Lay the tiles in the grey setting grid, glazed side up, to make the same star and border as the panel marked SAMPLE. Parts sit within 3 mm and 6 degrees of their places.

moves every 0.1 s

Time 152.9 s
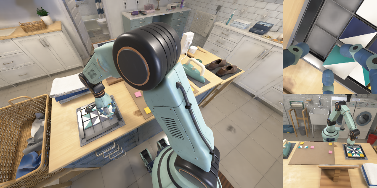C552 R452634319512597477454526585048t500459647i525511650m476510649e505525295

R502507501
R503513501500501500500
R502513500
R501509500
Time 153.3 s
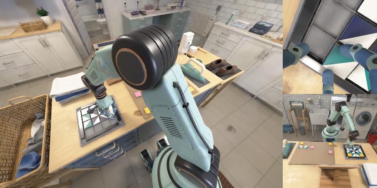C552 R453638319512597477455526586048t500459647i525511650m476510649e504526296

R500505500
R500503500
R500502500
hold
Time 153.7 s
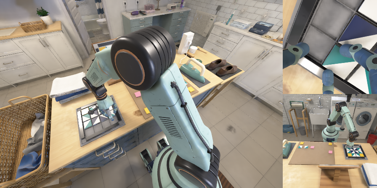C552 R453640320512597477455526586047t500459647i525510650m476510649e503527297

hold
Ri493499498m507499498
R500500500i500501500m501500500
Rt500498500i502501500m498501500
R500499500t500495500i504502500m496502500
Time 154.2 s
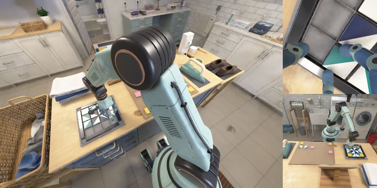C552 R453640320512597477455526586048t500458647i525510650m475511649e503527297

Rt500490500i513509498m487508498
R500497500t500494500i514511497m487510498
R502492500t500501500i512511497
R507487501t500506500i506507498m496505499
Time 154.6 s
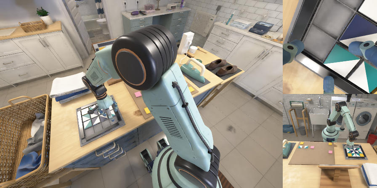C552 R453638320512597477455526586072t500451647i537520647m464519647e504526296

R523483502t500508500i499502499m500502499
R539483503i497499500m502500499
R550489504500501500500
R555496505m501500500
